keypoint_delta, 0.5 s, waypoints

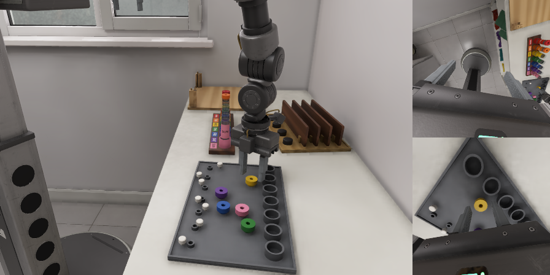R 119 427 697, 0 100 0, 77 0 -64, 45. L -295 55 1279, 0 100 0, 85 0 -52, 110. Camera 473, 0 42 91, 100 0 0

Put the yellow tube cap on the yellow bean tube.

R500516500 L500500500
